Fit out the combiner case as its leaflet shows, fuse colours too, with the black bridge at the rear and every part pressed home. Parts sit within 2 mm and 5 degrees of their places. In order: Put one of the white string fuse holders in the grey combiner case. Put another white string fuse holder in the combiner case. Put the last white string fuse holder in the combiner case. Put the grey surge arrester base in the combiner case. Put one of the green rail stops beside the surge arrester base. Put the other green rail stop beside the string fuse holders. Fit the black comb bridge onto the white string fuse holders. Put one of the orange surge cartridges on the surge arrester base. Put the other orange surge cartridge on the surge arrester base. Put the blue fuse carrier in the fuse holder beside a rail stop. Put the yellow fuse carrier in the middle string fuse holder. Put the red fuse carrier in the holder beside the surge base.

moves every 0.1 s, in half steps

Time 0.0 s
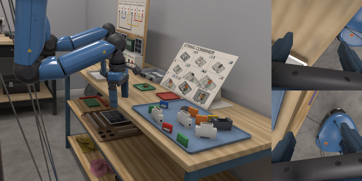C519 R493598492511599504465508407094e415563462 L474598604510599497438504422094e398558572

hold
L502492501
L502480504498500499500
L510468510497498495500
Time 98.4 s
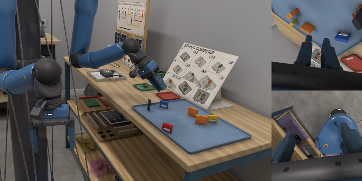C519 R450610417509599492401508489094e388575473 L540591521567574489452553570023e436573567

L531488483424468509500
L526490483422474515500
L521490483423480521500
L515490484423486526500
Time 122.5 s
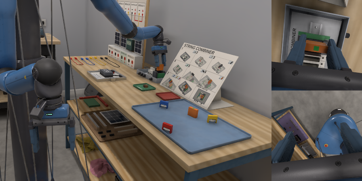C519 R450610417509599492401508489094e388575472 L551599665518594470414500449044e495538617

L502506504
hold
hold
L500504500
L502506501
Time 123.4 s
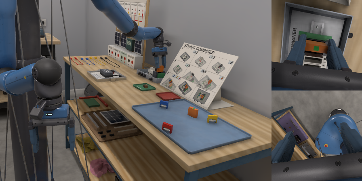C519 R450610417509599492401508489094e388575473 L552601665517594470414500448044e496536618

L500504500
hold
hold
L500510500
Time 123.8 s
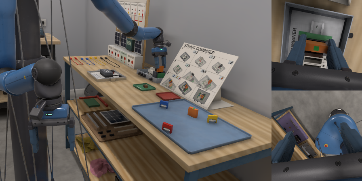C519 R450610417509599492401508489094e388575473 L552602665518594471414500448044e496536618

L500516500
L500518500
L500518500
L500522500
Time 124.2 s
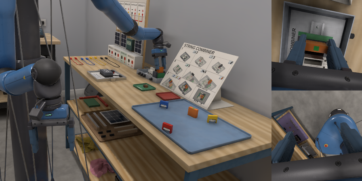C519 R449610417509599493401508489094e388575473 L552603665518594471414501449044e496535618

L500528500500500503500
L500534500
L500538500
L499538502
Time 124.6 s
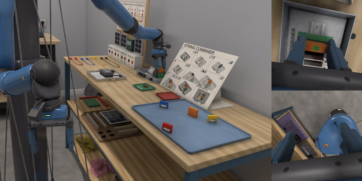C519 R449611416509599493401508489094e388575473 L552605665518594471414500449044e497533620

L499530502
L500520500
L500510500
L500502500500500500500
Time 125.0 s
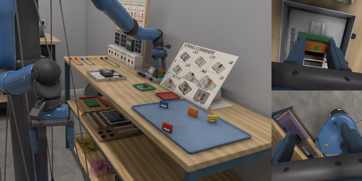C519 R449610417509599493401508489094e388575473 L552605665518594471414500449044e496535619

L500494500
hold
hold
hold
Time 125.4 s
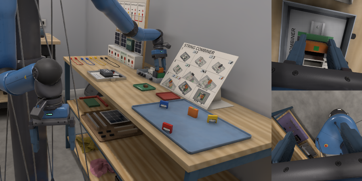C519 R450610417509599492401508489094e388575473 L552605665518594471414500449044e496536618

L499496502500500500510
L499498502
hold
hold
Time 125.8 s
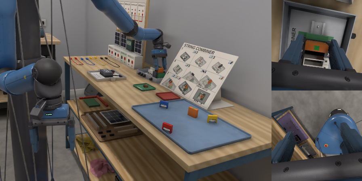C519 R450610417509599492401508489094e388575473 L552604666518594471414500449054e496536618

hold
hold
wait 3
L500486500500502500500
L500468500501506498500
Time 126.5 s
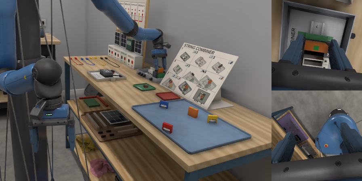C519 R450610417509599492401508489094e388575473 L552603665518594470414500449054e496536618

L501448498503516492500
L502434497507528485505
L501432496512546479500
L502438491517560475500
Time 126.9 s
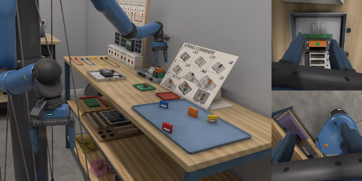C519 R450610417509599492401508489094e388575473 L552590665521594472406512469054e494540616

L505452484521568470500
L506468477525574469500
L505480471526576470500
L507488465528574471500
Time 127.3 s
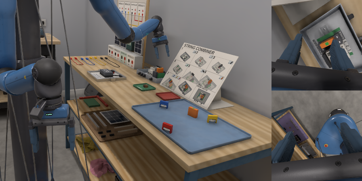C519 R450610417509599492401508489094e388575473 L553582660528593476410534526059e491546611

L509492459532574472500
L510494452534574473500
L510496445535574474500
L510496439537574478500
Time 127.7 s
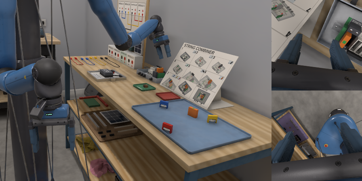C519 R450610417509599492401508489094e388575473 L555581650535592482447535577059e488555602

L509496433539572480500
L511496427540572481500
L512498420544572483500
L514498414544572486500
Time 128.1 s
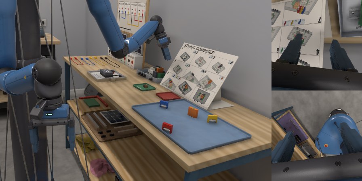C519 R450610417509599492401508489094e388575473 L558580634540591491501510600059e484564589

L513498409544572489500
L514496401547572491500
L516498396548570494500
L514498391545570497500
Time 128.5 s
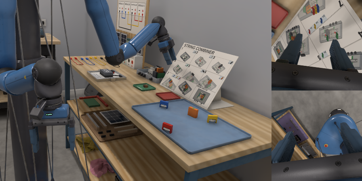C519 R450610417509599492401508489094e388575473 L561580613544590500552475582059e480570575

L515498387546568500500
L515498387547564501500
L516500386545562505500
L516500386541560506500
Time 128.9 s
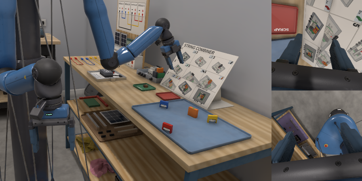C519 R450610417509599492401508489094e388575473 L565579588544589510583455534059e475572563

L514502384539558508500
L514502384540556511500
L516502383539554512500
L516502383536550513500
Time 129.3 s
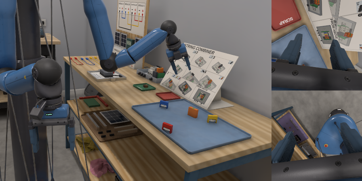C519 R450610417509599492401508489094e388575473 L568580562543588519590460482059e477572555

L514502381535550514500
L513502383533548516500
L512504387530544516500
L513506393529542515500
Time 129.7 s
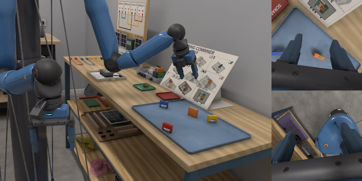C519 R450610417509599492401508489094e388575473 L571580536541587526580480443059e483570545

L512510407525536514500
L509516423519530512500
L509532446513520510500
L509550469508512506500
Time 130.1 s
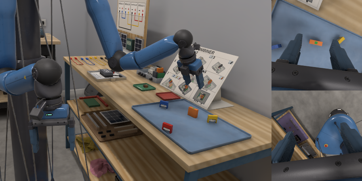C519 R450610417509599492401508489094e388575473 L574585519539587531566498425059e487566537

L508566486503508502500
L505572497
L503564502
L503548502500500500500
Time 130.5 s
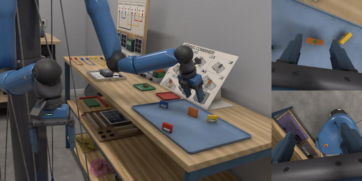C519 R450610417509599492401508489094e388575473 L575599518539587531563500422059e485567538

L503532502
L502520501
hold
L499502502
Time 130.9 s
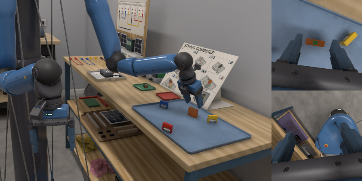C519 R450610417509599492401508489094e388575473 L576604518539587532563500422059e485568538

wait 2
L500498500
hold
L500498500
L500498500
L500498500
hold
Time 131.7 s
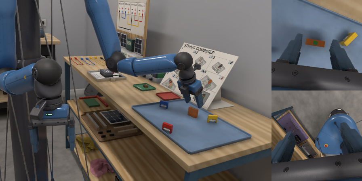C519 R450610417509599492401508489094e388575473 L576604518539587532563500422059e485568538

hold
L502510504
L505520507
L505524507
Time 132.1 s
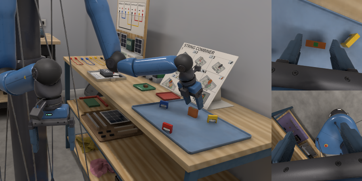C519 R450610417509599492401508489094e388575473 L576607519539587532563500422059e485568539

L506522505
L505516504
L503508502
hold
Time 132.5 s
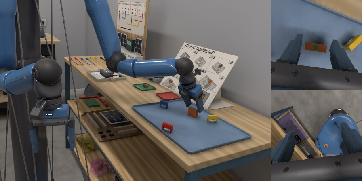C519 R450610417509599492401508489094e388575473 L577610519539587532563500422059e485568539

L500500500
L500500500500500500475
hold
hold
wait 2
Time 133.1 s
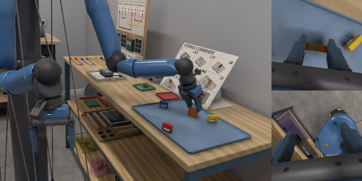C519 R450610417509599492401508489094e388575473 L577610520539587532563500422044e485568539

hold
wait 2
L499486504
L497472510
L493458528
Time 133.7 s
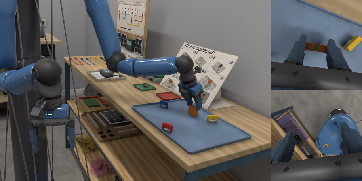C519 R450610417509599492401508489094e388575473 L577607520539587531563500422044e485568539

L491448547
L488440567500498500500
L485436584500496500500
L484438599500494500500
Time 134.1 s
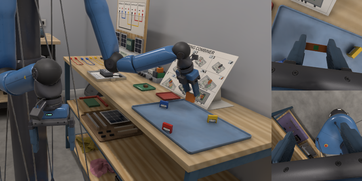C519 R450610417509599493401508489094e388575473 L575595534539587531564499423044e482570545

L482442608502490501500
L481450612502488501500
L481456615502486501500
L479464618501482498500
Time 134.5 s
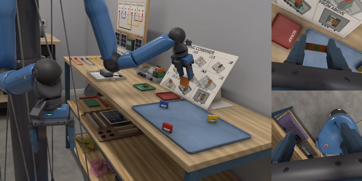C519 R450610417509599493401508489094e388575473 L570583558536587534570500428044e481571551

L476470621501478498500
L478478622502476501500
L478482622502472501500
L477486624502468501500
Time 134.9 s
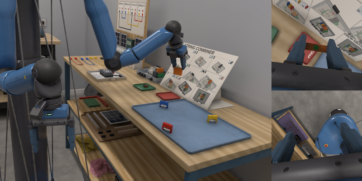C519 R450610417509599493401508489094e388575473 L565578585529587540582500442044e481571558

L475490623500466500500
L475494623500466500500
L477494624503464500500
L475494623503460500500
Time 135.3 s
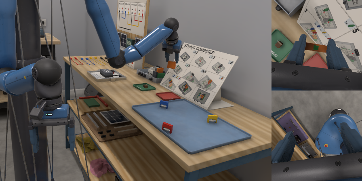C519 R450610417509599493401508489094e388575473 L559577612517587546594500465044e485569566

L475496620500458500500
L475498620500456500500
L475500623502454501500
L475502620502452501500
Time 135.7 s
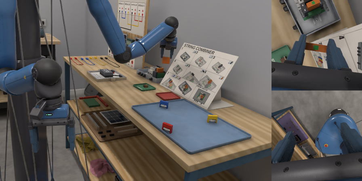C519 R450610417509599493401508489094e388575473 L553576639501587549600500498044e491564577

L476502618501452498500
L476506616501452498500
L477512607502454501500
L484520589502460501500
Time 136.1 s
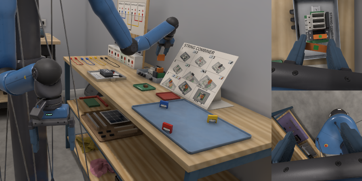C519 R450610417509599493401508489094e388575473 L547578664483587547594501533044e498556591

L490532568501466498500
L495544542501476498500
L502552520500486500500
L505546504500494500500
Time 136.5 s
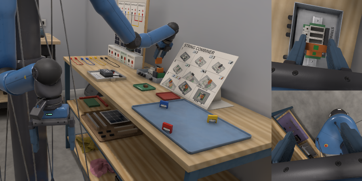C519 R450610417509599492401508489094e388575473 L546587674474587543586501551044e501550598

L505534497501498498500
L504520495
L502512497
hold
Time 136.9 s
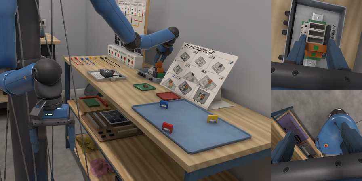C519 R450610417509599492401508489094e388575473 L547593674475587543586500551044e501550597

hold
hold
L500506497
L500514497
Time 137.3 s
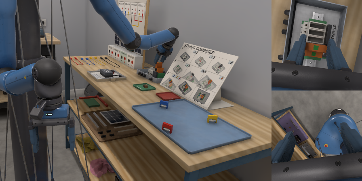C519 R450610417509599492401508489094e388575473 L547594673475587543586500551044e501550597

L500520497
L501522498
L500518500
L500510500
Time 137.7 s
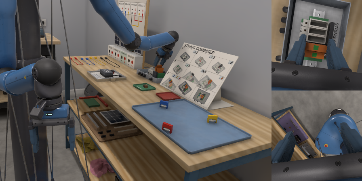C519 R450610417509599492401508489094e388575473 L547598673474587543586500551044e500551597

L500506500
L500506500
L500506500
L500504500499500502500
